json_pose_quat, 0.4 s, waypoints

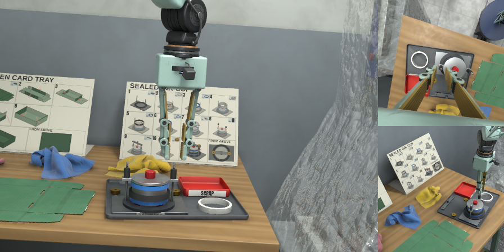R 659 -592 161, 0 0 -100, -15 99 0, 30. Camera -555 -596 451, 98 -2 -18, -1 -100 7
{"arm": {"position": [0.659, -0.592, 0.161], "rotation": [0.001, 0.077, -0.997, 0.001], "gripper": 0.030}}

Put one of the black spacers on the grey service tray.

{"arm": {"position": [0.660, -0.591, 0.120], "rotation": [0.002, 0.077, -0.997, 0.002]}}
